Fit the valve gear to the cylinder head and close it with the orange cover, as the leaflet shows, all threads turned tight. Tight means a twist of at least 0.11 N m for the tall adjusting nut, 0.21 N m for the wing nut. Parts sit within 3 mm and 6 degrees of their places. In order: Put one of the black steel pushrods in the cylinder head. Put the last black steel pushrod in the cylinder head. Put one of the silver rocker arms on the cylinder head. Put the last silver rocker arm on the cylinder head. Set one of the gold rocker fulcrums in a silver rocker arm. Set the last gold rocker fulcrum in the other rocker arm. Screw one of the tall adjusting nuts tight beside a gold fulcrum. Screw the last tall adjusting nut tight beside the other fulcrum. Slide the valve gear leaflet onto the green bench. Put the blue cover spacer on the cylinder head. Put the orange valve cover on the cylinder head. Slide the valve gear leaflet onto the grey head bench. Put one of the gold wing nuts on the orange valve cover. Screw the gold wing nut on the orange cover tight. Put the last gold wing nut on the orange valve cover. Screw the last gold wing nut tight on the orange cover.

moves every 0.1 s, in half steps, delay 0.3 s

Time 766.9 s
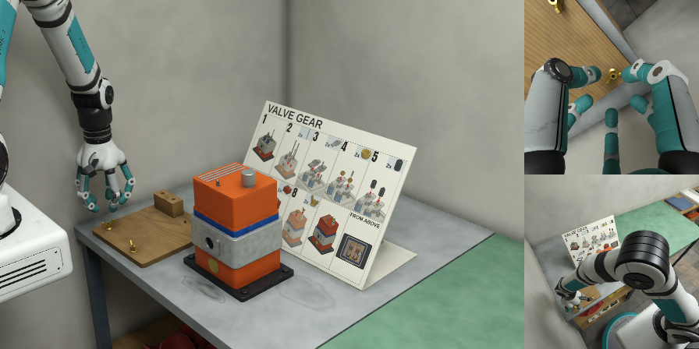C525 R413670576500600500440500580053t500465647i532489646m520528646r480528646l468489646e403526514

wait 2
R499520498500498500500t500503500i497501500m498498500r502498500l503501500
R500542500t500505500i495502500m497497500r503497500l504501500
R500548500
R500544500t500505500i495502500m497497500r502497500l504501500
R499534498t500505500i495502500m498496500r502496500l504501500
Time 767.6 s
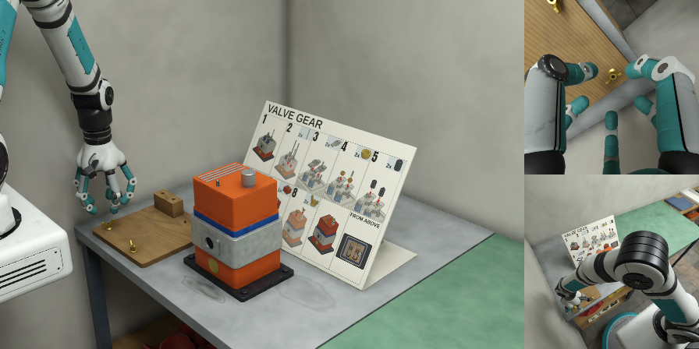C525 R413672576500600500439500579060t500462647i536488647m523531646r478531646l464488646e403527516

R501524497t500505500i495501500m498496500r502496500l504501500
R501514497t500505500i495501500m498496500r502496500l504501500
R501508497t500505500i495501500m497497500r503497500l504501500
Rt500505500i495502500m497497500r503497500l504501500
Rt500505500i495502500m497497500r503497500l504502500
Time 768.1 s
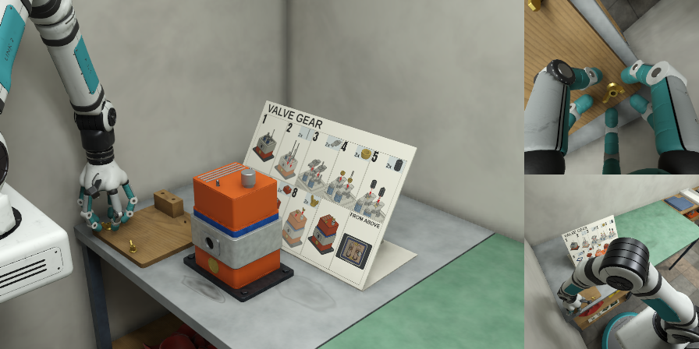C525 R413683576500600499439500579046t500470647i529491647m519526646r481526646l470490646e404534523

Rt500505500i495502500m497496500r503496500l504502500
Rt500505500i495502500l504502500
Rt500505500i495502500m497496500r503496500l504501500
Rt500505500i495502500m497496500r503496500l504501500
Rt500505500i495502500m497496500r503496500l505501500
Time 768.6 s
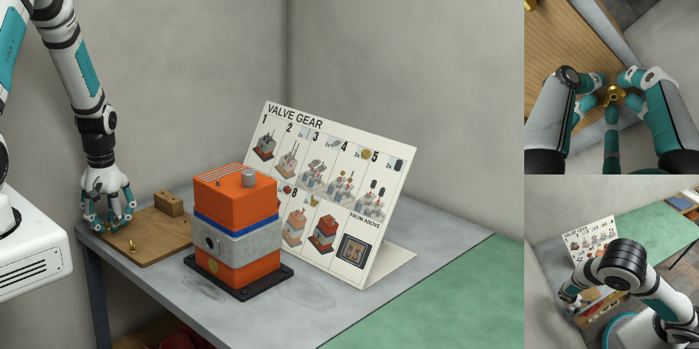C525 R413684576500600500439500579035t500477647i523492647m515522646r484522646l474492646e404535523

Rt500505500i495502500m497496500r503496500l505501500
Rt500505500i494502500m497496500r503496500l505501500
Rt500505500i494502500m497496500r503496500l505502500
Rt500505500i494502499m497496500r503496500l505502500
Rt500505500i493502499m500499500r500499500l505502500
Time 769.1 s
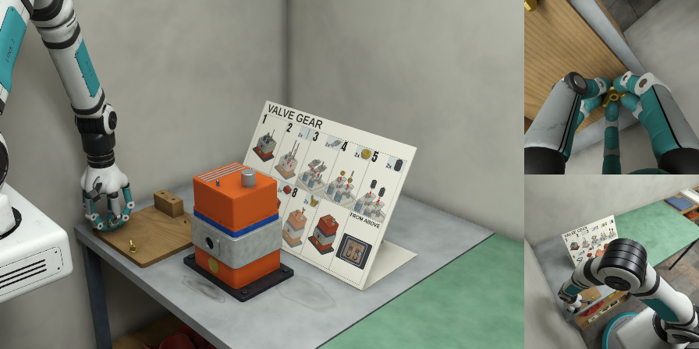C525 R413684576500600500439500579022t500484647i516495647m512516647r488516647l480493647e404535523

Rt500505500i492503501l506502500
Rt500506499i491503501r500500499l506503499
Rl507503499
Ri496501496m500499499l508503500
Rl509503501
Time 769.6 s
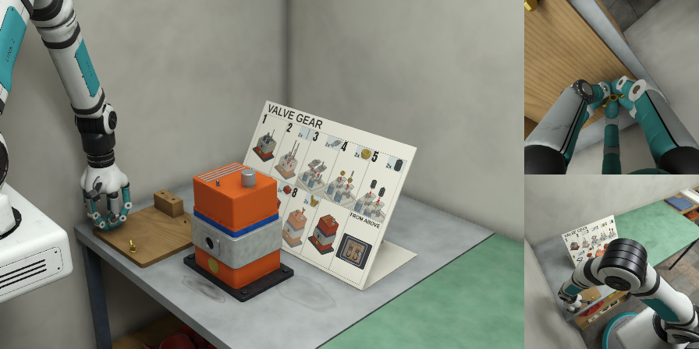C525 R413684576500600500439500579013t500490648i511497649m510514648r490514647l486495648e404535523

Rt500506497i491502496m498495498r503496498l509503498
Rt500509495i485504494m495491495r505492495l510503491
Rt500512493i479505491m492487493r508488493l514504487
Rt500512493i479505489m492487492r508488492l515504487
R499502498
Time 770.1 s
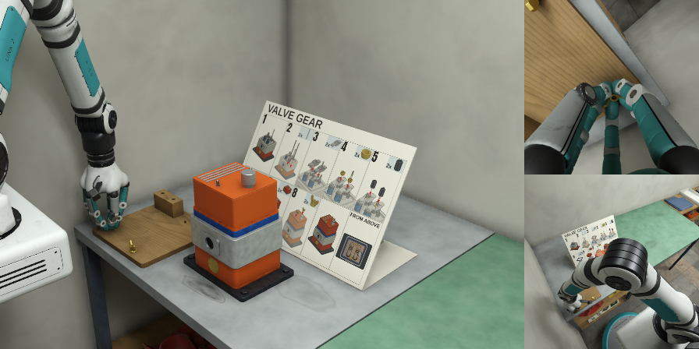C525 R413684576500600500439500579014t500492648i511498650m510515647r490515647l490497651e404535523

Rr508489493l515504491
hold
hold
R501498497
hold
hold
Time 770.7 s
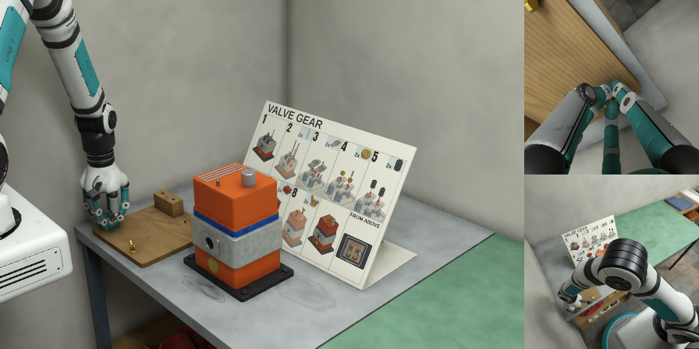C525 R413684576500600499439500579010t500493647i509498651m509514647r490513646l489498648e404535523

Ri480505489
hold
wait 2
Ri481506489
Rt500507495i487504493m495492495r506493495l510503493
Rt500501499i497502499m499498499r502498499l502501499
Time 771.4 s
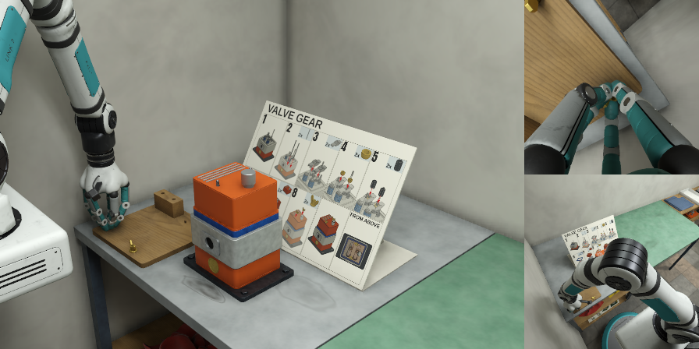C525 R413684576500600500439500579010t500493647i509498651m508514647r490513646l489498648e404535523

Rt500498500i502501500m501500500r499500500l498500500
Rt500498500i503501499m501500500
Ri506500500m501500500r500500499l498500500
Rt500499499i507499500m501500499r500500499
Rt500497499i505499497m502502499r498502499l497500499
Rt500491500i509497496m505505499r495506500l494498499
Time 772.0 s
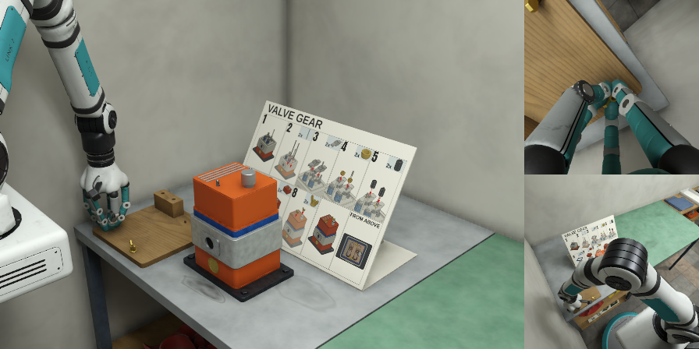C525 R413684576500600500439500579015t500491647i511498652m509516647r489515647l487497648e404534523

Rt500489500i511496494m507508499r493510500l491497498
Rt500488500i510496498m508508500r493510500l491496499
Rt500489500i509496500m507509500r493509500l491496500
Rt500490500i508496502m506508501r494508501l491496501
Ri505497500m504505500r497505500l494497500
